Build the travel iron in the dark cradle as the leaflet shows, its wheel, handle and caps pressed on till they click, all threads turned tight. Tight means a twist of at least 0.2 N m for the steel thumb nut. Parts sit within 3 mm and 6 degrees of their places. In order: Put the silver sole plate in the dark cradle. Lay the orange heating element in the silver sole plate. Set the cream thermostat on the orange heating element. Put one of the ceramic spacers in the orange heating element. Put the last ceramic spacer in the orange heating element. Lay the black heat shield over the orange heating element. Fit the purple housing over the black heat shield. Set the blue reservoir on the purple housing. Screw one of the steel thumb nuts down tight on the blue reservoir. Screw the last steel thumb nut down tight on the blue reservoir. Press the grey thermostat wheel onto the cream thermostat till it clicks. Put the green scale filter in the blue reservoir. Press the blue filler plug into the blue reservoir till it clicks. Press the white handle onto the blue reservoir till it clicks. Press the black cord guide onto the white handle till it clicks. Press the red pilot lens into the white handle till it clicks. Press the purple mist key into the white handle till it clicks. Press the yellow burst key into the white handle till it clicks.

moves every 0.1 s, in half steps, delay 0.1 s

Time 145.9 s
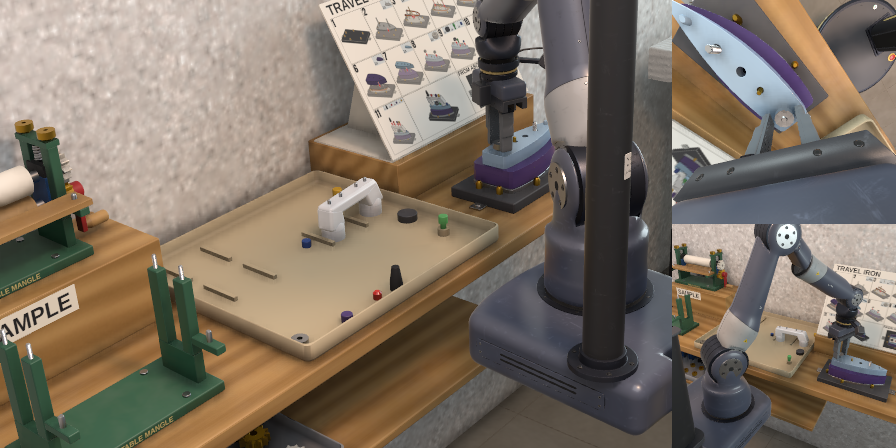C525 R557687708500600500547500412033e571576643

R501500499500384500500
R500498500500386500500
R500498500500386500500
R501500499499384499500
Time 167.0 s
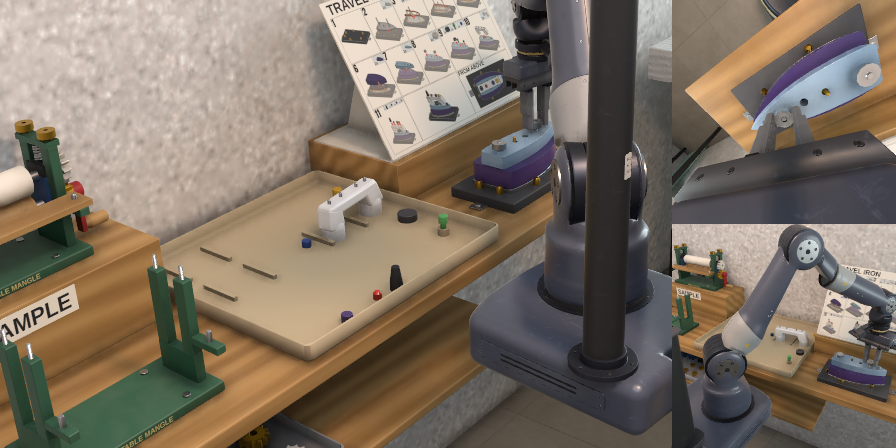C525 R576686728500600500417500445025e578584656

R499504499
hold
R500498500500474500500
R501498499500428500500
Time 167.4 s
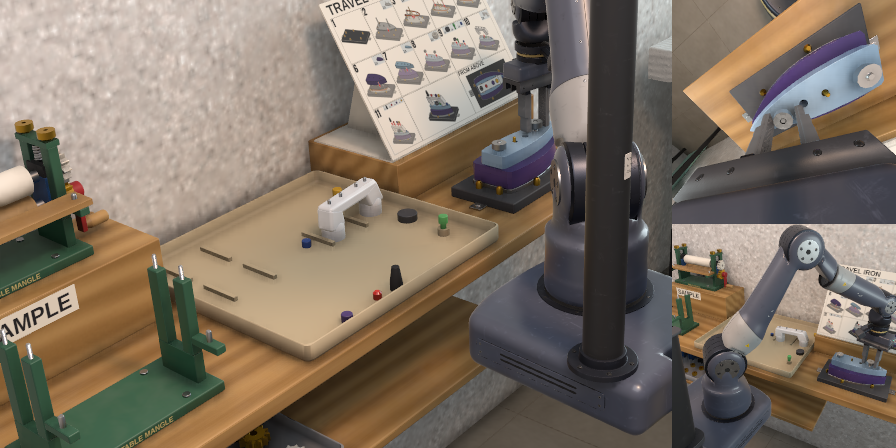C525 R575687728500600500417500445033e578584656

R501498499500396500500
R500498497500386500500
R499498499500386500500
R500498500499384501500
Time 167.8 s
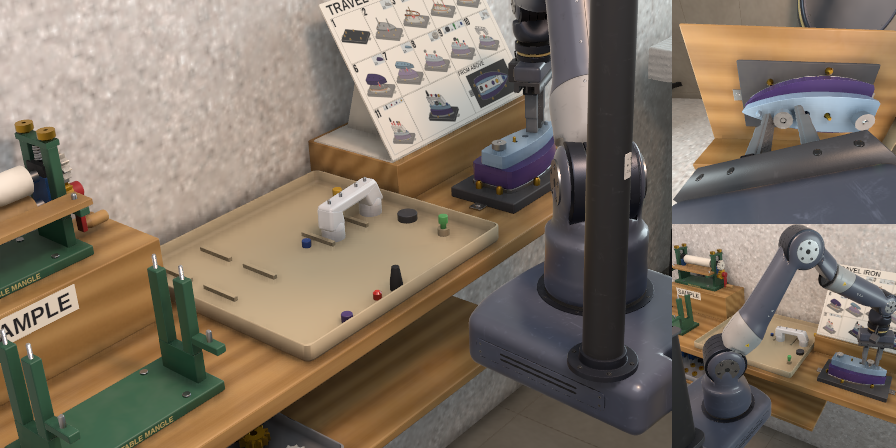C525 R576687728500600500470500405033e578584656

R500498500499384501500
R501498499500384500500
R500498497500386500500
R500498497500384500500
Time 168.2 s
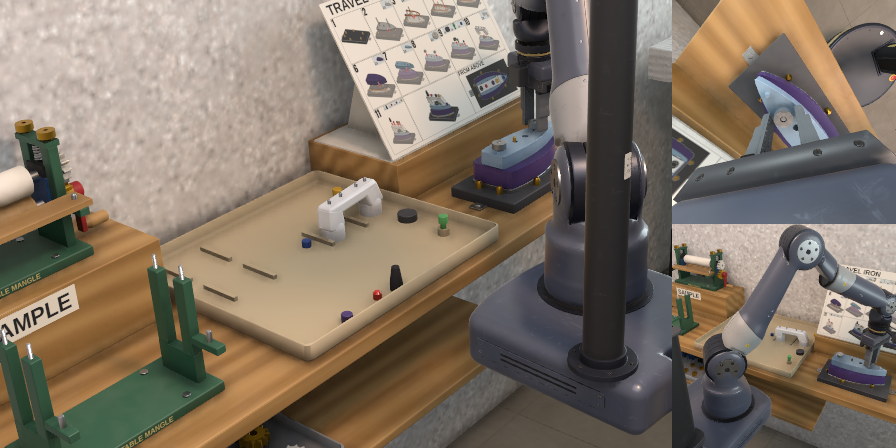C525 R576687728500600500553500415033e578584656

R500498500500382500500
R500498500500382500500
R501500499500382500500
R501500499500386500500
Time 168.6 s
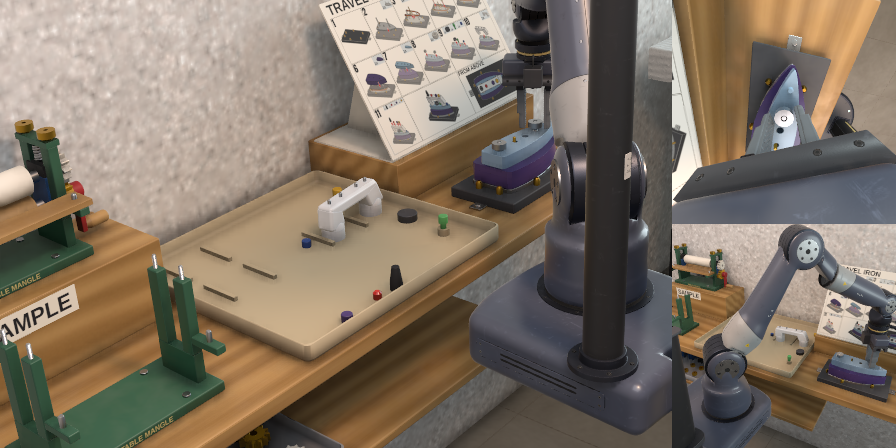C525 R575687728500600500599500487033e578584656

R501498499500382500500
R499498499499384499500
R499498499499384499500
R501498499500384500500
